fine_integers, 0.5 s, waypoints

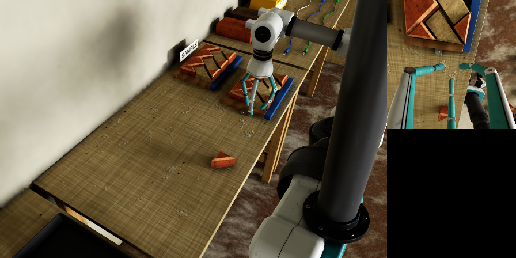R 379 -503 79, -1 0 -100, -96 29 1, 45, tips 0 -29 200, 25 15 200, -25 14 200. Base. Camera 50 309 774, 43 -59 -69, -81 -59 0
37931,-50263,7913,18695,-25137,-88,4547,0,-2923,20002,2502,1464,19996,-2540,1439,19981,0,0,0

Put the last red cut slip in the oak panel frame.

36683,-28451,7606,24685,-19504,57,4545,0,-2988,19999,2497,1454,20002,-2573,1447,19982,20,1,2
